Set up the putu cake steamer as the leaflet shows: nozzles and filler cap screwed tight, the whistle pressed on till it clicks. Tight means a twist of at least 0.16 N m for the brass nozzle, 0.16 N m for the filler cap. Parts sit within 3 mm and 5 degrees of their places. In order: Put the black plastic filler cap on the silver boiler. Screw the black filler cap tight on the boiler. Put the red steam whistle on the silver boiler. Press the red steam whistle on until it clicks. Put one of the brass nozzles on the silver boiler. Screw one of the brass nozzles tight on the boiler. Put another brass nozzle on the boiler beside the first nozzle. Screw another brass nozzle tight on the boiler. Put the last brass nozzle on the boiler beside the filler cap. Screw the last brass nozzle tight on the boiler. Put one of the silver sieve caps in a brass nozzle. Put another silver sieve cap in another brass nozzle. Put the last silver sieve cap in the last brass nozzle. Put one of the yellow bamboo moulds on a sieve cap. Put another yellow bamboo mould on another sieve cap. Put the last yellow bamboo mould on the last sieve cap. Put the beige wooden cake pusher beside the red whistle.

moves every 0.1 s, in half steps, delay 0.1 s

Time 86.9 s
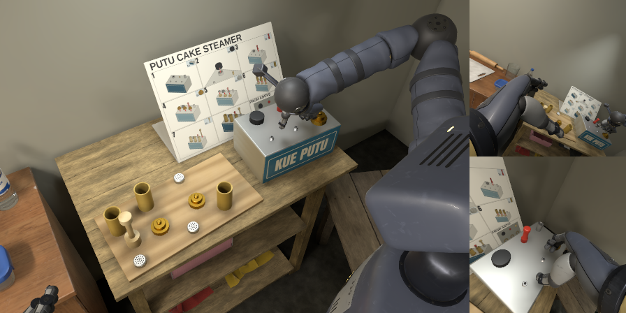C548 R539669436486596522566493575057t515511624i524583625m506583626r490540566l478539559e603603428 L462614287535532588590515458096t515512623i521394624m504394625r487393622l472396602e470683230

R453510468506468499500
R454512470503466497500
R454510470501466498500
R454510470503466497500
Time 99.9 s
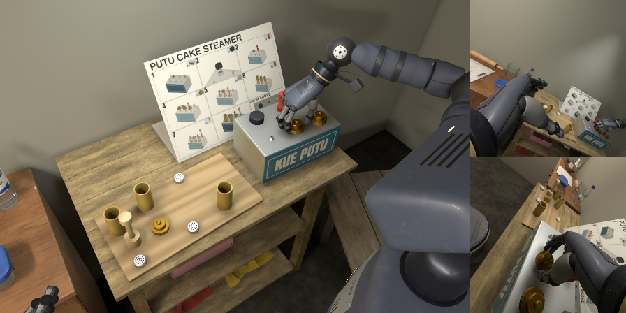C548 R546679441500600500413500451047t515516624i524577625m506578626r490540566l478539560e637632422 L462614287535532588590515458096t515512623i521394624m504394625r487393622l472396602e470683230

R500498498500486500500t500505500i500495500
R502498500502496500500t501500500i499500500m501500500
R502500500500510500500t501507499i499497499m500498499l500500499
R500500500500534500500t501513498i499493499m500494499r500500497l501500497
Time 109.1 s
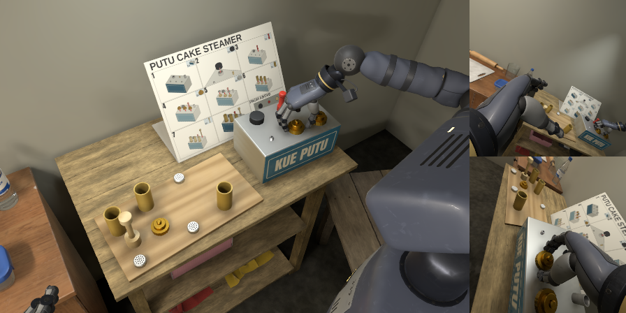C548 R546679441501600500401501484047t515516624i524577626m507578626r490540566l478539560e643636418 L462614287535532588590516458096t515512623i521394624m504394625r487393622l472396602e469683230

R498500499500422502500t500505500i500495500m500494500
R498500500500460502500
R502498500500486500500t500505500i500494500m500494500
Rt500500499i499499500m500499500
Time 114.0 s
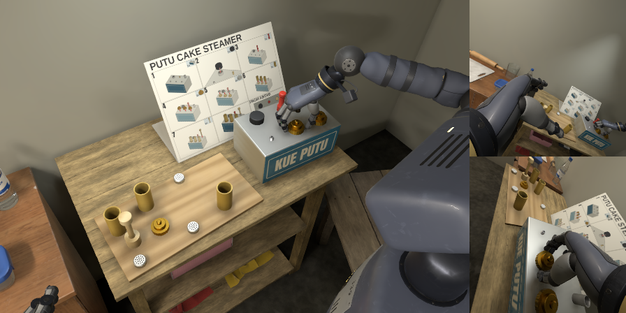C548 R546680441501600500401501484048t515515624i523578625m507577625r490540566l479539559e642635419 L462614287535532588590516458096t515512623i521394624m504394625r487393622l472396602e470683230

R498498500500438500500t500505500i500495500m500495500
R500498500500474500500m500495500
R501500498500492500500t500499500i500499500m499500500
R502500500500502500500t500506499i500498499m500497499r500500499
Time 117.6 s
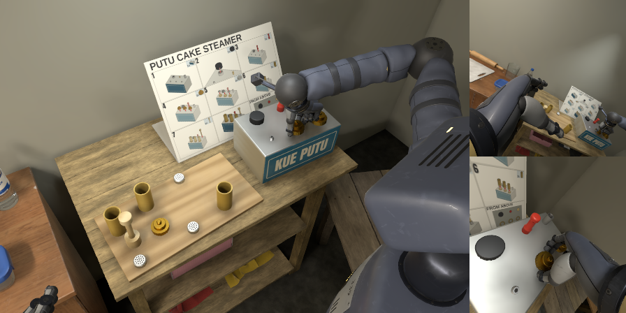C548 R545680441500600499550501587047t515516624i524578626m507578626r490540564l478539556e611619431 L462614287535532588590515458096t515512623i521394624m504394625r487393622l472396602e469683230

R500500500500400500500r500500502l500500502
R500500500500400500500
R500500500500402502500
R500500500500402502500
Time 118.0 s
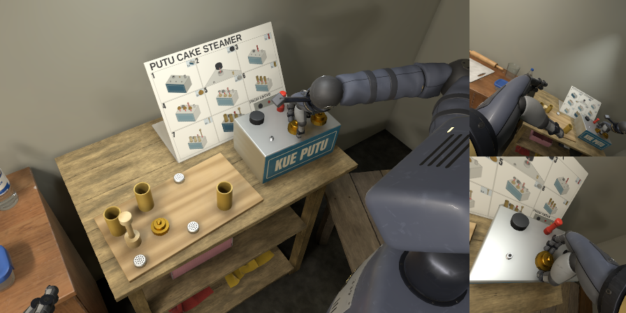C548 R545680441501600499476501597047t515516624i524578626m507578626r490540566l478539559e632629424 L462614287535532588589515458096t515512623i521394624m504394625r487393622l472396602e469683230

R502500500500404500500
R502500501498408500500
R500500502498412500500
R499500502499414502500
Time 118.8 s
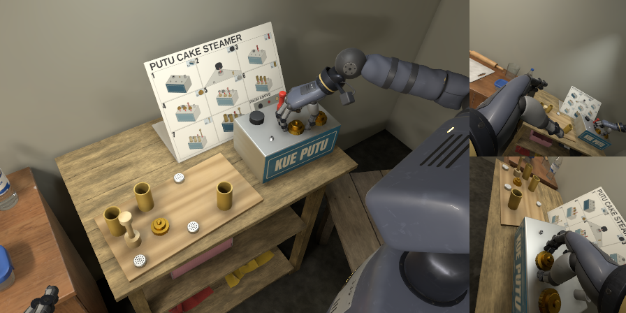C548 R546680441501600500400501493047t515516624i524578626m507578626r490540566l478539559e643636418 L462614287535532588590516458096t515512623i521394624m504394625r487393622l472396602e469683230

R498500499500422502500t500505500i500495500m500495500
R498498500500458502500
R502498500500484500500t500505500i500495500m500495500
Rt499500500i500499500m500499500
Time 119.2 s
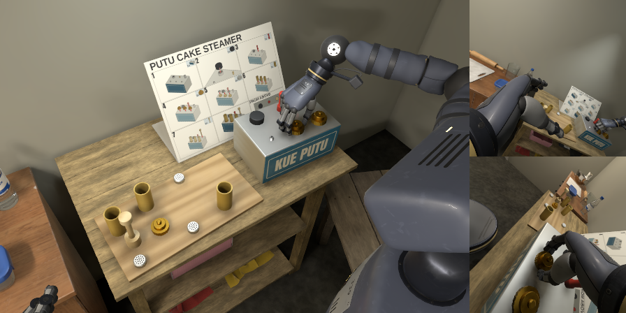C548 R545680442500600500418500443042t515518625i524575626m507575626r490540566l478539559e634631424 L461614287535532588590515458096t515512623i521394624m504394625r487393622l472396602e469683230

Rt500506499i500496499m500496499r500500499l501500500
Rt501513498i499493499m500493498r500500497l501500498
Rt501518496i499491498m499491497
R500500500500514500500t502525494i499488498m499488496r500500497l501500497
R500500500500534500500t502528492i499487497m499487495r500500497
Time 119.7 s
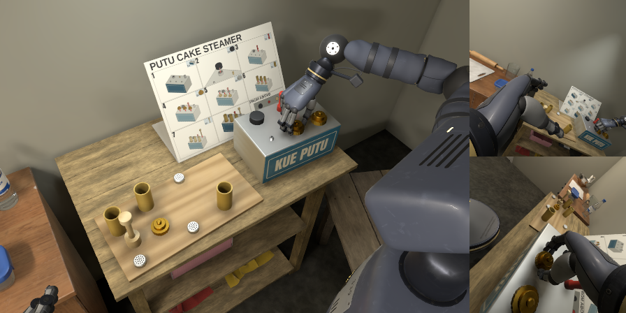C548 R545680441500600500419500441039t515519624i524573625m506574625r490540564l479539558e633631424 L462614287535532588590515458096t515512623i521394624m504394625r487393622l472396602e469683230

R500500500500558500500t502529492i498485497m500485496l501500498
R500500500500580500500r500500497l500500498
R500500500500590500500l500500498
R502500500500590500500m499485495r500500497l500500498
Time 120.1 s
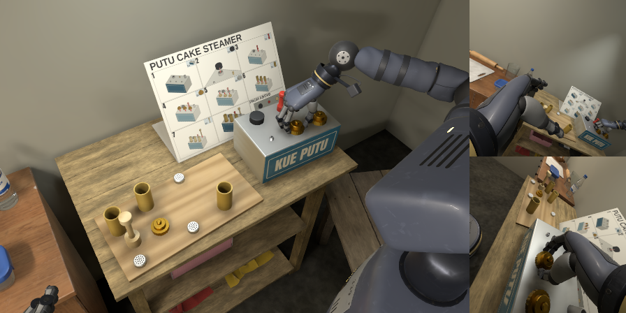C548 R545680441501600500402501479038t515520624i524572625m506573625r490540561l479540555e641634419 L462614287535532588590515458096t515512623i521394624m504394625r487393622l472396602e469683230

R500500500500586500500
R500500500500586500500r500501497l500501498
R500500500500586500500
R500500500500588500500
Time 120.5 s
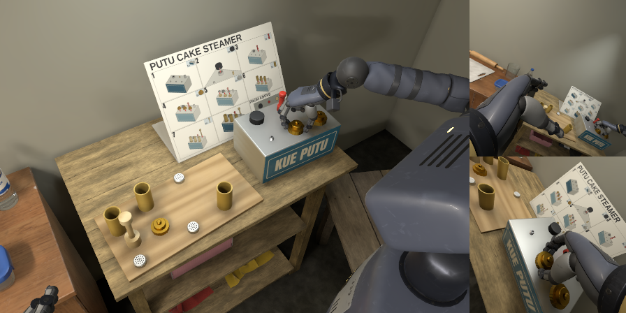C548 R545680441500600500410500544037t515520624i524572626m506573625r490540558l479540553e646636416 L462614287535532588590515458096t515512623i521394624m504394625r487393622l472396602e469683230

R500500500500592500500
R500500500500596498500m500485495r500501499l500501499
R500500500500602498500e417468547
R502500500500606500500
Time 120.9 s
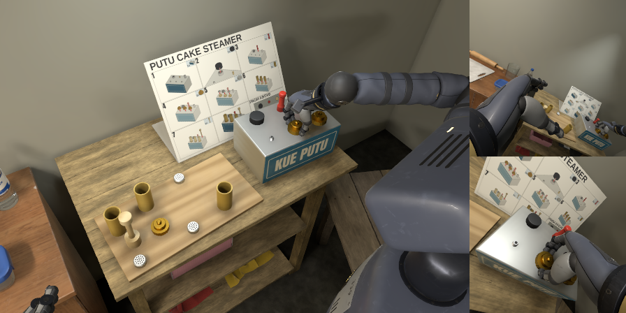C548 R545680441500600499458500591037t515520624i524572626m506573625r490541557l478541551e637633422 L462614287535532588590515458096t515512623i521394624m504394625r487393622l472396602e469683230

R502500500500606498500r499502499e397458541
R500500500500606498500
R500500500500608498500
R502500500500598498500e419472513
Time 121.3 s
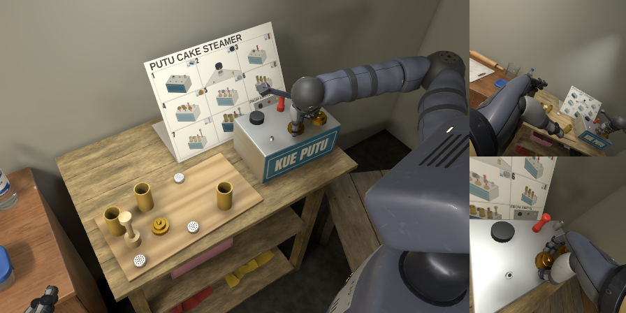C548 R545680441499600500536500593037t514520624i524572626m506573625r490543556l478542551e616625431 L461614287535532588590515458096t515512623i521394624m504394625r487393622l472396602e470683230

R502500500500558498500t507529492
hold
Rt512529492
R503500497
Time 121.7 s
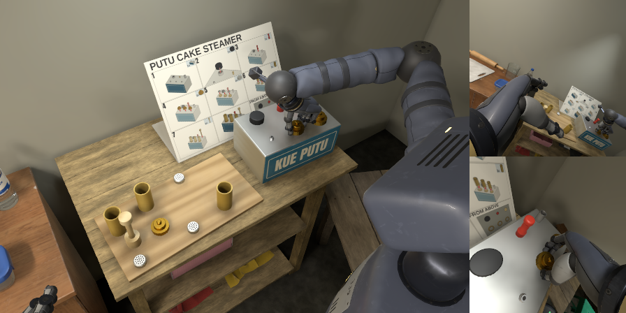C548 R545680442500600500574500568037t509521624i525571626m506574626r490543556l478542551e605622432 L461614287535532588590515458096t515512623i521394624m504394625r487393622l472396602e469683230

R503500497500506500500
R502500500500520500500e487482499
R502500500498530500500t512529491i496486496e483472498
R503500497499528502500
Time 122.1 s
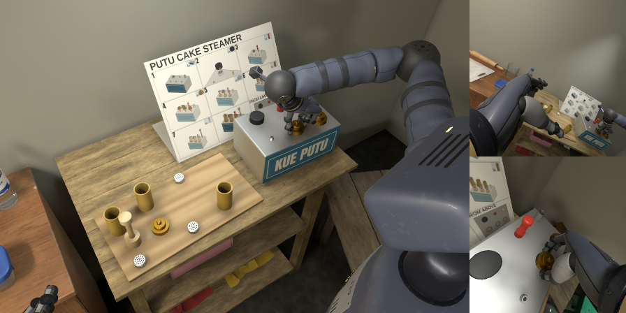C548 R545680442500600500578500563037t510521624i525571626m506573625r490543556l478542551e603620432 L462614287535532588590515458096t515512623i521394624m504394625r487393622l472396602e469683230

R503500497500522502500t510521495i497490497m500489496e491486498
R501498498500510500500t503506499i500496499m500497499
Rt499499500i501500500m500502500
R500500502t499498500i501501500m499503500
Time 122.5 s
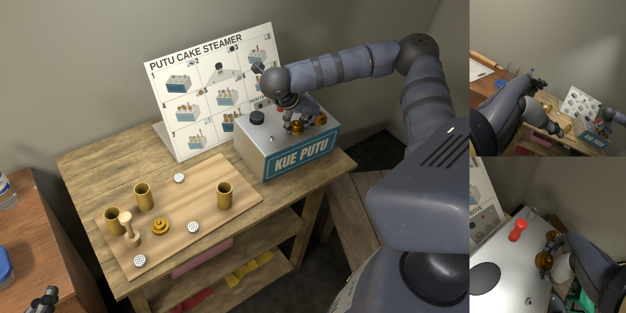C548 R546680441500600500586500552038t511520624i525573625m507573625r490543556l478542551e601617432 L462614287535532588590516458096t515512623i521394624m504394625r487393622l472396602e469683230

Rt499497500i500503500m500504500
Rt500496500i500505500m500505500
Rt503492500i499508500m500507500r500499502l500499501
Rt504494500m500505500r500498506l501498506
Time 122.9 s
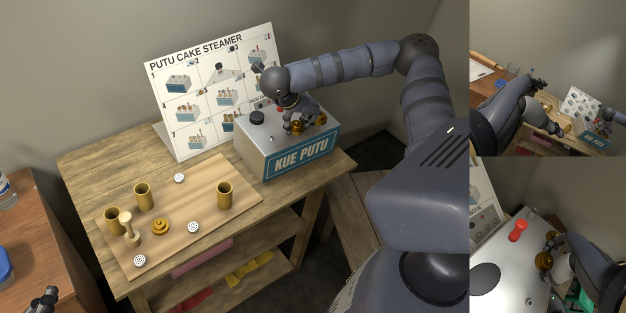C548 R546680441500600500586500551045t509517624i526576625m506577625r490543556l478542551e601617432 L462614287535532588590515458096t515512623i521394624m504394625r487393622l472396602e469683230

Rt504497500i499504500r500498504l500498504
R500494500t503500500i499501500r500498507l501498504
R500478500l501500504
R500460498500498502500t501499500i499501500m500501500r500499505l501500504
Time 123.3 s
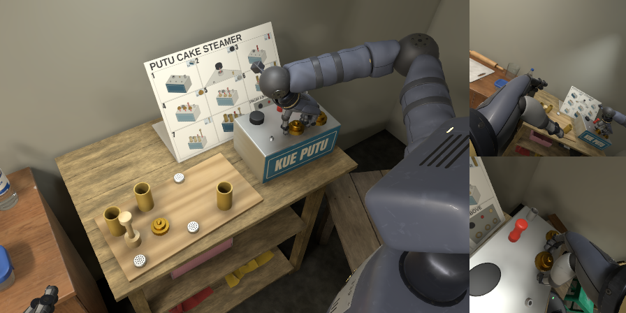C548 R546680441500600500586500551056t514511624i524582625m506582625r490541561l478539555e601617432 L462614287535532588590515458096t515512623i521394624m504394625r487393622l472396602e469683230

R495448495503496503500r500500502e504470493
R487448489507494502500i500501500r500500501e491458490
R474462477509490504500e482466492
R462480470510484506500e476478495
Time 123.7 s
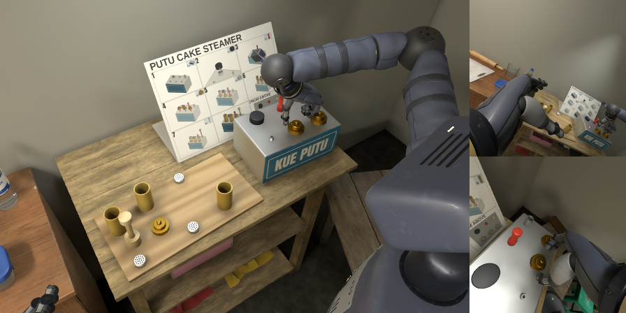C548 R544670440498600502584500554057t515511624i523583625m506583625r490540566l479539559e601611431 L462614287535532588590516458096t515512623i521394624m504394625r487393622l472396602e470683230

R457492467510476506500
R457500465512470505500
R457506465514468507500
R457506465512466507500
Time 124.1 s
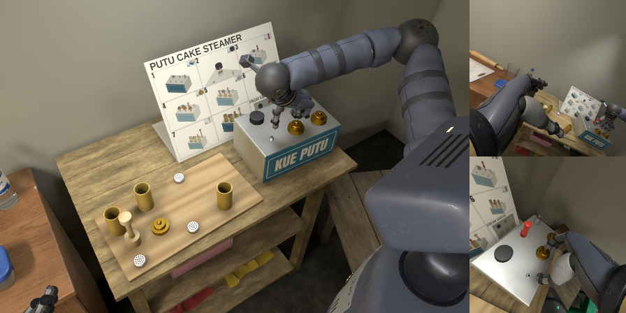C548 R535667434493599510574499567057t515511624i524583625m506583625r490540566l479539559e595607430 L462614287535532588590515458096t515512623i521394624m504394625r487393622l472396602e469683230

R459508467512466507500
R459510467512468507500
R459512467512468507500e468490493
R457512467512468505500
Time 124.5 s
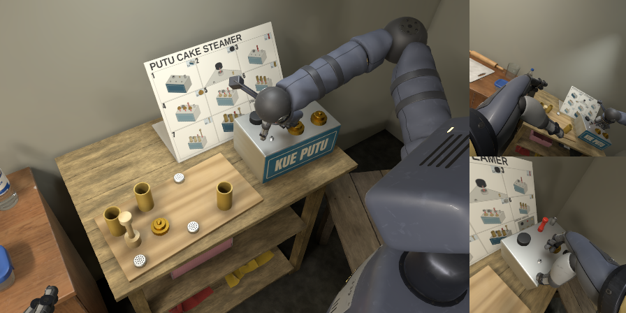C548 R525669426484597517555494583057t515511624i524583625m506583625r490540566l479539559e589606429 L462614287535532588590515458096t515512623i521394624m504394625r487393622l472396602e470683230

R457512467509468502500
R458512469506468499500
R458512469504466499500
R458512469504466499500
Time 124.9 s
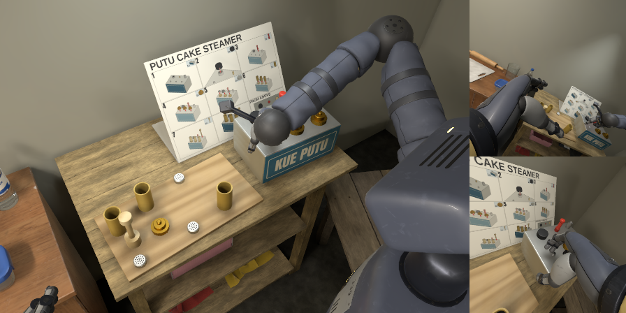C548 R515672419479596519533489594057t515511624i524583625m506583625r490540566l479539559e580605428 L462614287535532588590515458096t515512623i521394624m504394625r487393622l472396602e469683230

R458512469505468497500e467494492
R458512469505468497500e466492488
R458512469504468499500e470496489
R458512469504468499500
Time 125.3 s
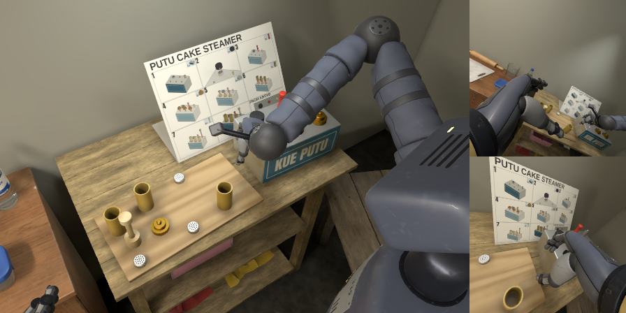C548 R506674412476596517508485599057t515511624i524583625m506583625r490540566l479539559e573604426 L462614287535532588590515458096t515512623i521394624m504394625r487393622l472396602e469683230

R458512469506468499500
R458512469506468499500
R458512469506468499500
R458512469506468499500
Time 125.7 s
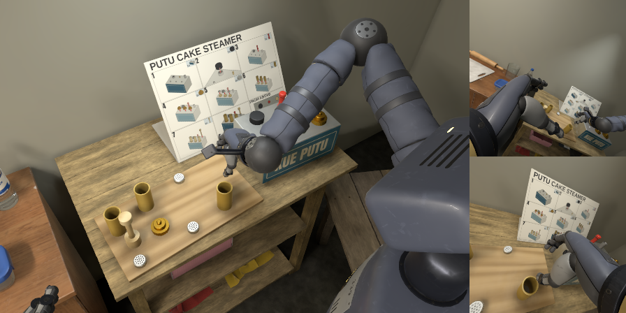C548 R496677405474595514483481597057t515511624i524583625m506583625r490540566l479539559e567604424 L462614287535532588590515458096t515512623i521394624m504394625r487393622l472396602e469683230

R459512469506468499500e475498490
R459512467506468499500e474498488
R457510467506468499500e477502489
R458512469506468499500e477504489
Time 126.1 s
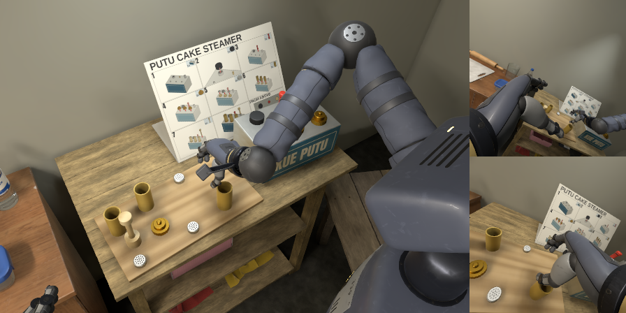C548 R486680398472595512460477589057t515511624i524583625m506583625r490540566l479539559e560605421 L462614287535532588590515458096t515512623i521394624m504394625r487393622l472396602e469683230

R456512472505468495500
R456512472503468489500
R455512468501466487500
R455514468501468485500
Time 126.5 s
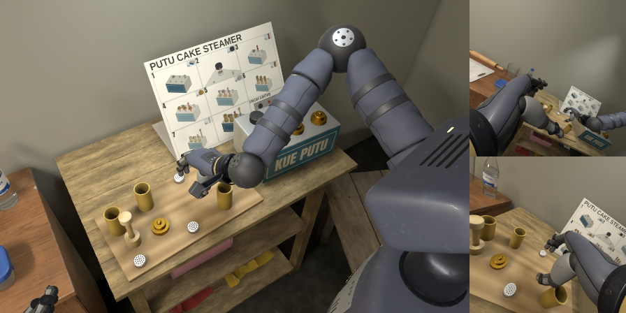C548 R476683391474596509438476575057t515511624i524583625m506583625r490540566l479539559e555605419 L462614287535532588590515458096t515512623i521394624m504394625r487393622l472396602e469683230

R456516470501468485500e473498482
R456518472501468485500e472496480
R458520473498468484500e473502482
R460524473498468484500e471508482
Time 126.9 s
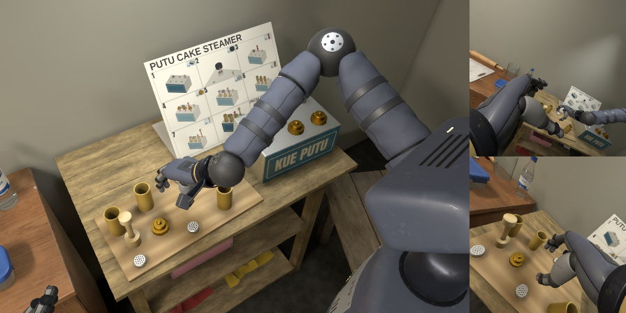C548 R467686384484599505419484557057t515511624i524583625m506583625r490540566l479539559e549605415 L462614287535532588590515458096t515512623i521394624m504394625r487393622l472396602e469683230

R460528473499472486500e466514479
R465532475499480486500e466516477
R475532483497486488500e473516482
R486528491498492490500
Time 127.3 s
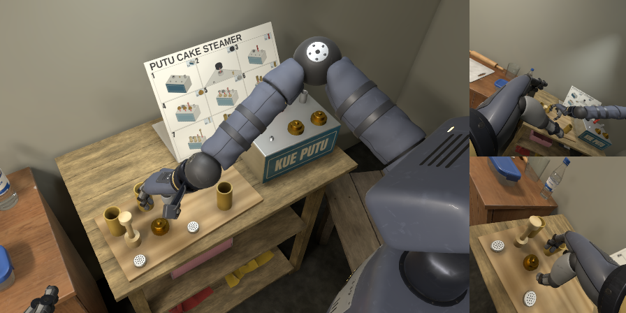C548 R459693378496600501408496539057t515511624i524583625m506583625r490540566l479539559e542608410 L462614287535532588590515458096t515512623i521394624m504394625r487393622l472396602e469683230

R495516497499496494500
hold
hold
hold
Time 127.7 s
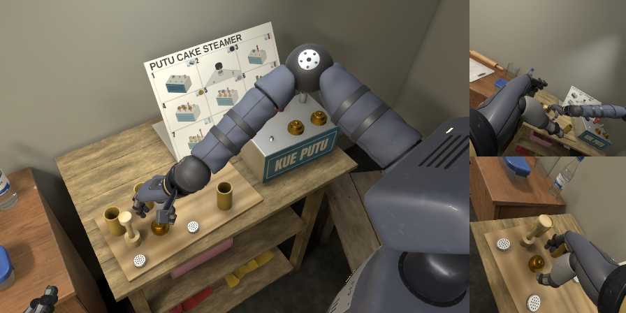C548 R457697377501600500406501535057t515511624i524583625m506583625r490540566l479539559e539610409 L462614287535532588590515458096t515512623i521394624m504394625r487393622l472396602e469683230

R500510500
R500522500
R500530500
R500532500e496532507
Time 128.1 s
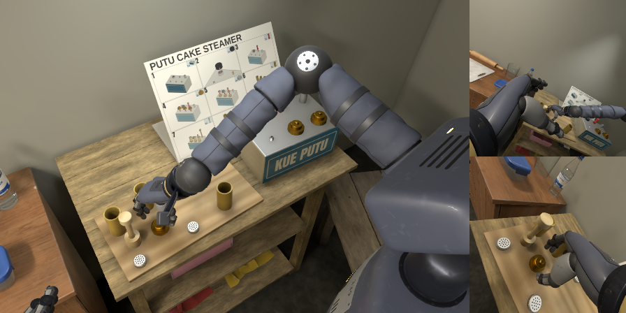C548 R457699377501600500406501535057t515511624i524583625m506583625r490540566l479539559e539611409 L462614287535532588590515458096t515512623i521394624m504394625r487393622l472396602e469683230

R502530500e498536511
R502526500t500505500i500496500m500496500e500534510
R500518500t500506500i500495500m500495500e499522504
R500512502i500495500m500495500e498510500
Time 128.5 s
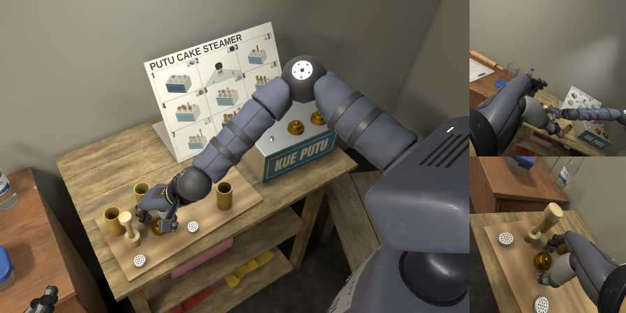C548 R457705377501600500406501535056t515511624i524582625m506582625r490540566l479539559e538619410 L462614287535532588590515458096t515512623i521394624m504394625r487393622l472396602e469683230

R500506500t500504500i500495500m500495500
R500502500t500504500i500495500m500495500
Ri500495500m500495500
Rt500503500i500495500m500495500
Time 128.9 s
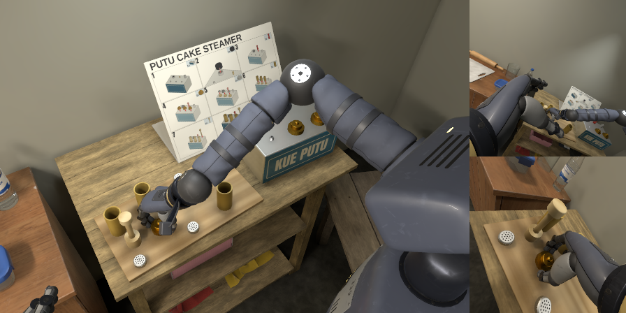C548 R457707377501600500406500535043t515517624i524575625m506576625r490540566l479539559e538620410 L462614287535532588590515458096t515512623i521394624m504394625r487393622l472396602e469683230

Rt501500500i500499500m500499500
Rt501507499i500497499m500497499r500500499
R500496500500498500500t501514498i499495499m500495498r500500497l500500498
R502480501500496502500t501518497i499492499m500493498l501500497
R507460504500494502500m500493498r500500497
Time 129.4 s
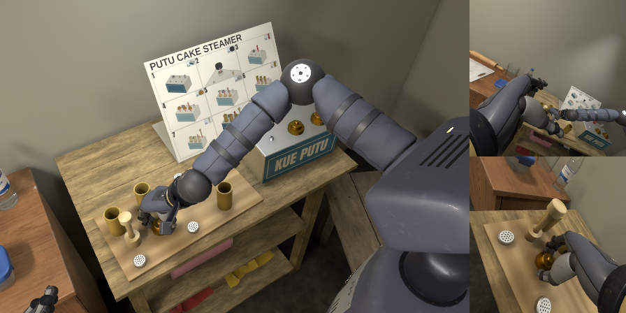C548 R457707377501600500406501535040t515518624i524573625m506573625r490540565l479539559e538620410 L462614287535532588590515458096t515512623i521394624m504394625r487393622l472396602e469683230

R523438517500484500500t501518496i499490498m500491497r500500497l501501497
R541424531500472498500e566444535
R560430545500466500500r500500497l500500498e589446544
R573444554500464500500i499491498r500501497l500500498e604458549
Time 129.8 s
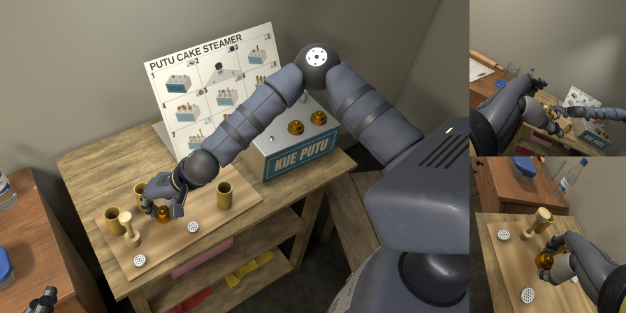C548 R462695381500600500403500523038t515520624i524572625m506573625r490540561l479540555e547611416 L461614287535532588590515458096t515512623i521394624m504394625r487393622l472396602e469683230

R581458561498464499500e614488553
R583468562498464499500r500501498l500501498e619512551
R586474566500464500500e619520541
R586474566500462500500e616520529
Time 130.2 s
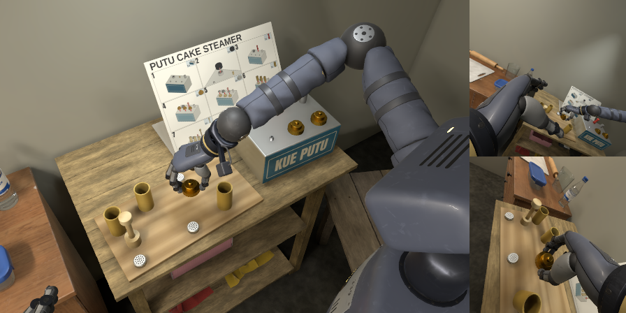C548 R479685393500600500400500496038t515519624i524572625m506573625r490541558l479540553e571608427 L462614287535532588590515458096t515512623i521394624m504394625r487393622l472396602e469683230

R585476564500462498500r500501499l500501499
R583478564500464498500
R584478566500464498500
R586480566500462498500m500491498r499501499
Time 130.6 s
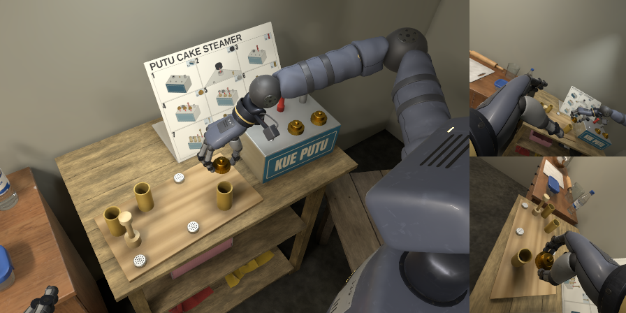C548 R497679408500600500405500468038t515519624i524572625m506573625r490542557l478541552e596615432 L462614287535532588589515458096t515512623i521394624m504394625r487393622l472396602e470683230

R588480565500462498500
R586482566500462498500e560520492
R578486559500464498500
R566490552500466498500
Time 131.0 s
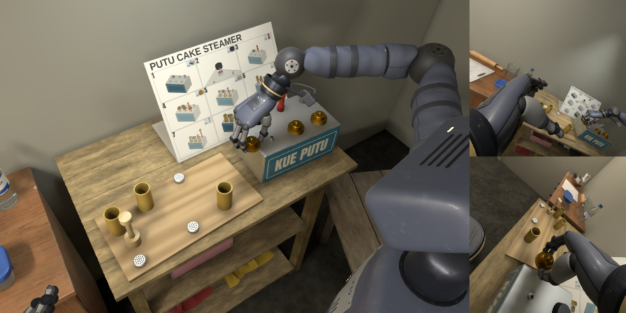C548 R516675422499600500418500443038t515519624i524572625m507573625r490542556l478542551e613622431 L462614287535532588589515458096t515512623i521394624m504394625r487393622l472396602e469683230

R548500538500472498500
R531508525500480498500
R515508513
R505502503
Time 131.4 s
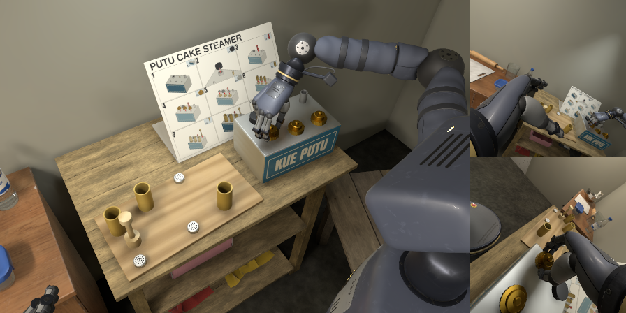C548 R527675431499600500432499427038t515519624i524572625m507573625r489542556l478542551e618625430 L462614287535532588590515458096t515512623i521394624m504394625r487393622l472396602e470683230

R502498500501498498500
hold
hold
R498506500
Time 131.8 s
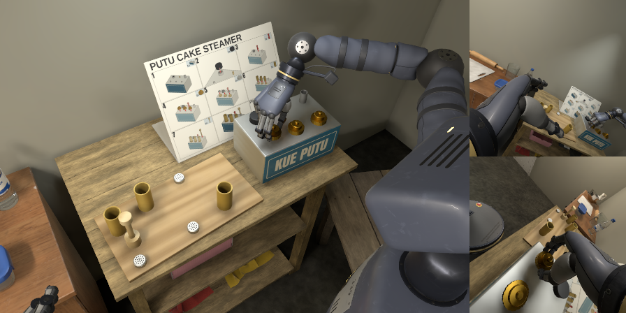C548 R528675431500600500433500426038t515519624i524572625m507573625r489542556l478542551e617625430 L462614287535532588590515458096t515512623i521394624m504394625r487393622l472396602e469683230

R500510500
R500510502
R500510502
R500510500
